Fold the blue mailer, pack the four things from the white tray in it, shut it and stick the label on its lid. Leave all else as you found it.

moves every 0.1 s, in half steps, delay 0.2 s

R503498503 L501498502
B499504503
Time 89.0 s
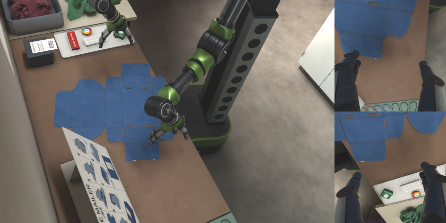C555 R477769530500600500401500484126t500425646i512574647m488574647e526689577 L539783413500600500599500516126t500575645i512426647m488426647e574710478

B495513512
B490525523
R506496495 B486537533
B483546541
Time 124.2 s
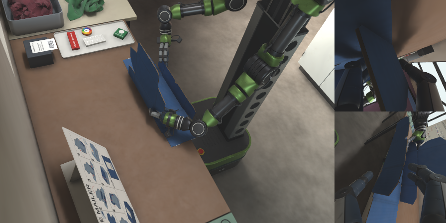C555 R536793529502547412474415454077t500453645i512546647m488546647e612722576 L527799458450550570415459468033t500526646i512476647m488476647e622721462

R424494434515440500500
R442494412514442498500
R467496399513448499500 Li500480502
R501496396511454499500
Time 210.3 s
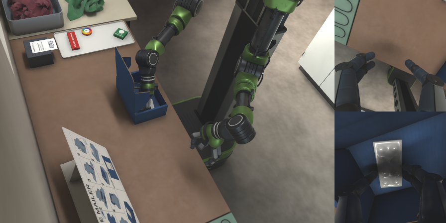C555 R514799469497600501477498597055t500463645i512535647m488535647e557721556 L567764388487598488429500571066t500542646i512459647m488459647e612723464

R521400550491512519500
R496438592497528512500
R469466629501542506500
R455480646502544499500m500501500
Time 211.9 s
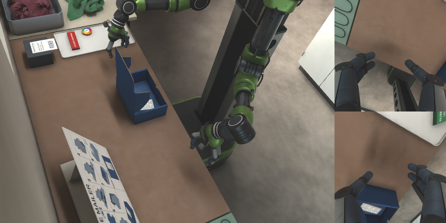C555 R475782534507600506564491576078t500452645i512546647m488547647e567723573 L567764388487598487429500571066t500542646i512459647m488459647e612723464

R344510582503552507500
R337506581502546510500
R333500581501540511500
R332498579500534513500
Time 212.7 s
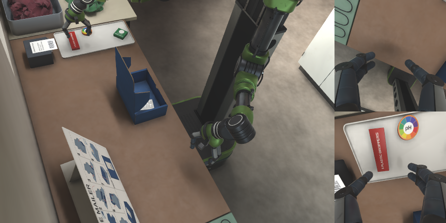C555 R424786559503600504594496534078t500452645i512546647m488547647e526713570 L567764388487598487429500571066t500542646i512459647m488459647e612723464

R495524504
R501506502502500504500
hold
hold
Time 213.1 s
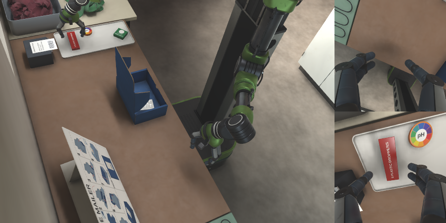C555 R419791561501600503595498531078t500452645i512546647m488547647e518708570 L567764388487598487429500571066t500542646i512459647m488459647e612723464

hold
R500522500500494500500t500506500i500495500m500495500
R499546503500490500500
R501558502500490500500m500495500
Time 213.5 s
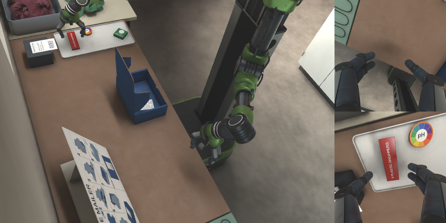C555 R419791561500600504595499531077t500452645i512546647m488547647e518709570 L567764388487598487429500571066t500542646i512459647m488459647e612723464

R502556504t500505500i500495500m500495500
R501540502t500505500i500495500m500495500
R501524502t500505500i500495500m500495500
R503510501t500505500i500495500m500495500
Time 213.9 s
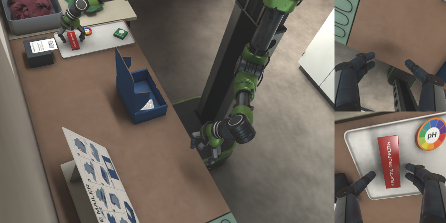C555 R419800562500600504593498535064t500459645i512540647m488541647e513705570 L567764388487598487429500571066t500542646i512459647m488459647e612723464

Rt500505500i500495500m500495500
Rt500505500i500495500m500495500
Rt500505500i500495500m500495500
Rt500505500i500494500m500495500
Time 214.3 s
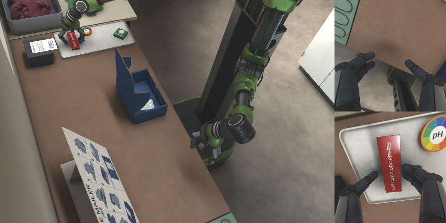C555 R419802562500600504593499536053t500465645i512535647m488535647e510703570 L567764388487598487429500571066t500542646i512459647m488459647e612723464

Rt500505500i500494500m500495500
Rt500505500i500494500m500495500
Rt500505500i500494500m500495500
Rt500505500i500494500m500495500
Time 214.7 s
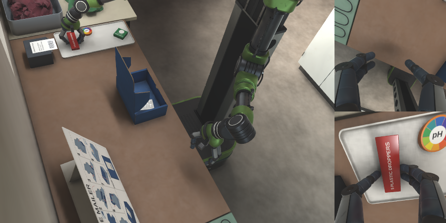C555 R419802562500600504593499536041t500471645i512527647m488530647e510703570 L567764388487598487429500571066t500542646i512459647m488459647e612723464

R503498501t500499500i500499499m500495500
R503494501t500501500i500498499m500499500
R503486501t500506498i500494498m500496499
R503474501t500512497i500491498m500493498
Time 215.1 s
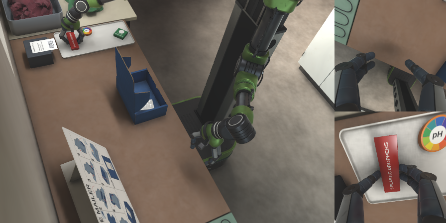C555 R419802562500600504593499536038t500472646i512526647m488527647e510703570 L567764388487598487429500571066t500542646i512459647m488459647e612723464

R503458501t500515496i500488497m500490497
R503438501
R503420501
R503412501
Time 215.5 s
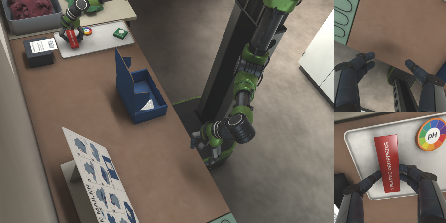C555 R419798562500600504593499536035t500474645i512525647m488526647e513705570 L567764388487598487429500571066t500542646i512459647m488459647e612723464

R503416501
R503440501
hold
hold
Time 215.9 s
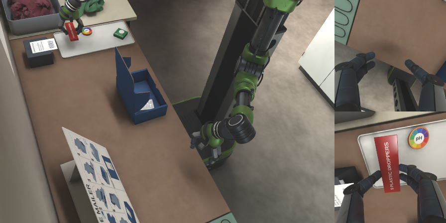C555 R419785562500600504593499536035t500474645i512525647m488526647e520710571 L567764388487598487429500571066t500542646i512459647m488459647e612723464

hold
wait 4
R504498500
hold
hold
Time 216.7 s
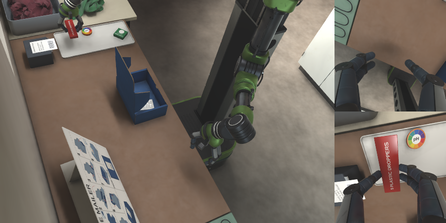C555 R419782562500600504593499536035t500474645i512525647m488526647e520710571 L567764388487598487429500571066t500542646i512459647m488459647e612723464

R502498499
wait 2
R527496483501486497500
R557494465503470497500
R591492445505454496500
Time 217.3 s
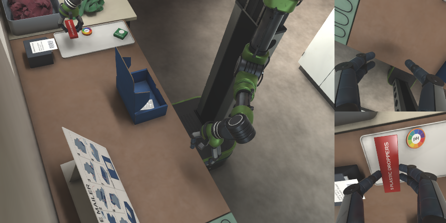C555 R419782561500600504593499536035t500474645i512525647m488526647e521710571 L567764388487598487429500571066t500542646i512459647m488459647e612723464

R614488432505446496500
R633484421503444497500
R645480418501442497500
R651478418500442500500
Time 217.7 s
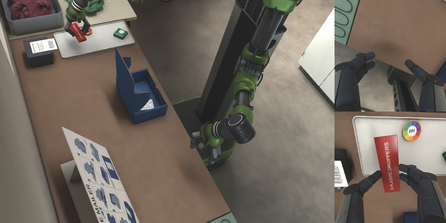C555 R431782554501600506584496554035t500474645i512525647m488526647e531715569 L567764388487598487429500571066t500542646i512459647m488459647e612723464

R654476419500444500500
R655478420500446500500
R656480422498446501500
R656484422498446501500
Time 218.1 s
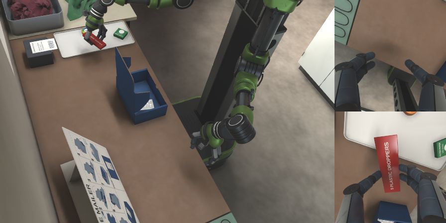C555 R454778541499600507563495578035t500474645i512525647m488526647e550721569 L567764388487598487429500571066t500542646i512459647m488459647e612723464

R656490422497444503500
R656498422495444504500
R656504422494442505500
R652502419496444500500
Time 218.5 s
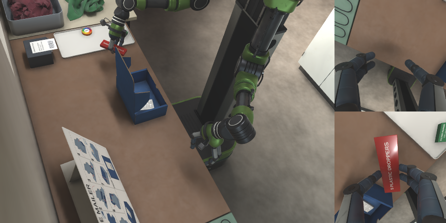C555 R479775528495600507537496593035t500474645i512525647m488526647e568723573 L567764388487598487429500571066t500542646i512459647m488459647e612723464

R645494414499444489500
R631480403507444473500
R608472389511446462500
R554486372504458476500
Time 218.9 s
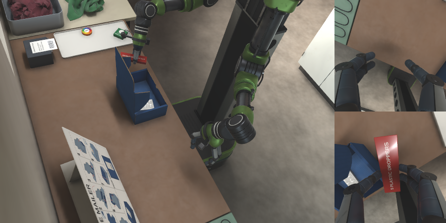C555 R506775513494600503502497600035t500474645i512525647m488526647e578723581 L567764388487598487429500571066t500542646i512459647m488459647e612723464

R501508368495470498500
R464526389488484512500
R451530421488494517500
R457532458
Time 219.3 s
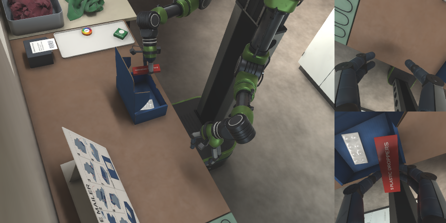C555 R515774496504600506480495598035t500474645i512525647m488526647e568723573 L567764388487598487429500571066t500542646i512459647m488459647e612723464

R469536481494500507500
R484548494
R493564499
R498590501
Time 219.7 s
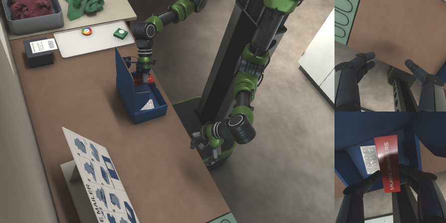C555 R508779485497600502477498597035t500474645i512525647m488526647e563723567 L567764388487598487429500571066t500542646i512459647m488459647e612723464

R500606500
R501594502
R501568502
R501542502
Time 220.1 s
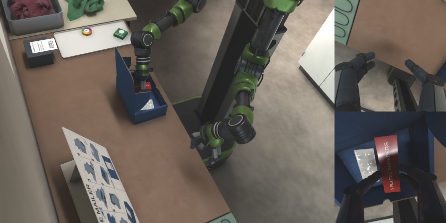C555 R507792485496600501477498597035t500474645i512525647m488526647e562723565 L567764388487598487429500571066t500542646i512459647m488459647e612723464

R502526504
R502514504
hold
hold
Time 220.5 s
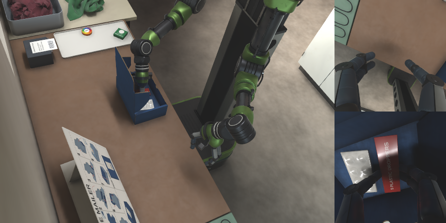C555 R507802485496600501477498597035t500474645i512525647m488526647e560723564 L567764388487598487429500571066t500542646i512459647m488459647e612723464

R501500502
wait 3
Rt500509497i500492498m500492498
R501494502t500503499i500497499m500497499
R501478502t500499500i500501500m500501500
R503458503498500501500t500498500i500502500m500502500
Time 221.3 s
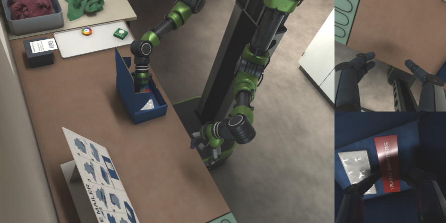C555 R507802485496600501477498597035t500474645i512525647m488526647e560722564 L567764388487598487429500571066t500542646i512459647m488459647e612723464

R511428506496500506500t500497500i500503500m500503500
R521406512492500512500t500496500i500504500m500504500
R529390515491500519500t500495500i500506500m500505500
R532392518490500522500i500504500
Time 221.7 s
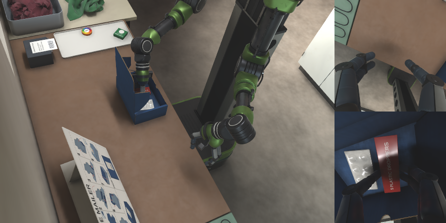C555 R508797485495600500477499597040t500471645i512528647m488528647e562723566 L567764388487598487429500571066t500542646i512459647m488459647e612723464

R526420514
hold
hold
R501496502
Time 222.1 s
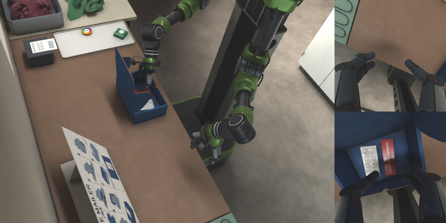C555 R512781487485599495477501597049t500467645i512532647m488532647e570723575 L567764388487598487429500571066t500542646i512459647m488459647e612723464

hold
hold
hold
hold
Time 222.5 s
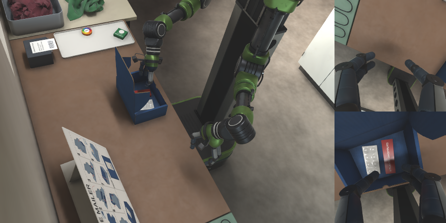C555 R512779487484599495477501597049t500466645i512532647m488533647e570723576 L567764388487598488429500571066t500542646i512459647m488459647e612723464

R502500504
hold
hold
R493492534502526499500t500491501i500509500m500508500
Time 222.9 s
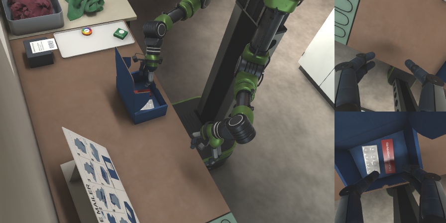C555 R512779487484599495477501597049t500466645i512532647m488533647e570723576 L567764388487598487429500571066t500542646i512459647m488459647e612723464

R486484566503548497500t500483501i500517500m500517500
R475484604502552495500t500479500i500522500m500522500
R466490628501538493500
R451500643503522492500
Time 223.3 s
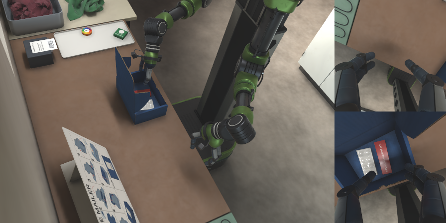C555 R511777493485599498492500600072t500455646i512543647m488543647e572723578 L567764388487598488429500571066t500542646i512459647m488459647e612723464

R433508647503514492500t500497500
R416514644504516494500
R405518643505520496500
R405520644505524496500
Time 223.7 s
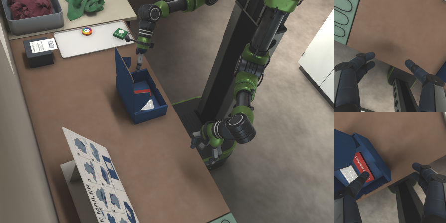C555 R503777515489599501506500600095t500444646i512556647m488556647e580722582 L567764388487598487429500571066t500542646i512459647m488459647e612723464

R412520650505524496500
R424518656505524496500
R435516662503524497500
R448514665501524497500
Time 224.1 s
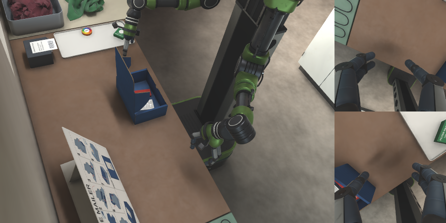C555 R488781539493600503519498598096t500443646i512556647m488556647e579723577 L567764388487598487429500571066t500542646i512459647m488459647e612723464

R459514670501524497500
R471512678499524498500
R484516677498524501500
R494532635498518501500
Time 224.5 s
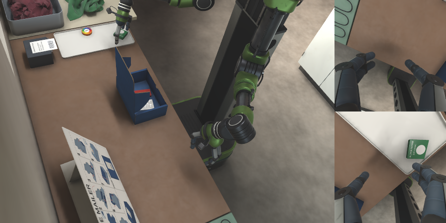C555 R479783565495600504532498595096t500443646i512556647m488556647e574723573 L567764388487598487429500571066t500542646i512459647m488459647e612723464

R498548582
R501544535
hold
R501510502
